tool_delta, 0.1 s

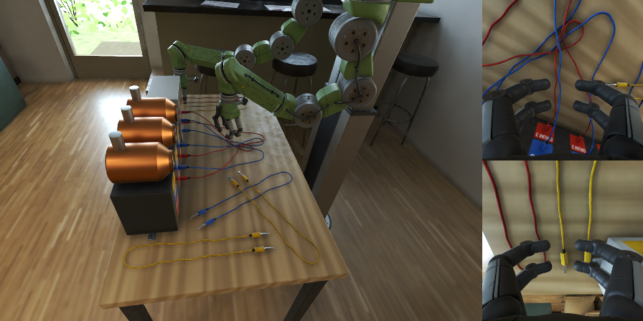R -274 638 1177, -3 100 -1, 16 0 -99, 33, tips 18 -24 131, 18 25 130, -18 24 131, -18 -25 130. L -19 571 809, 0 100 0, 60 -1 -80, 34, tips 18 25 131, 18 -25 131, -18 -25 130, -18 25 131. Base. Camera 672, 4 66 75, 100 -6 0

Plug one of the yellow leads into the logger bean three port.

R500499504500500498495t500504500i500495500m500495500r500505500 L500500500500500500499t500500500i500499500m500500500r500500500 B500500500
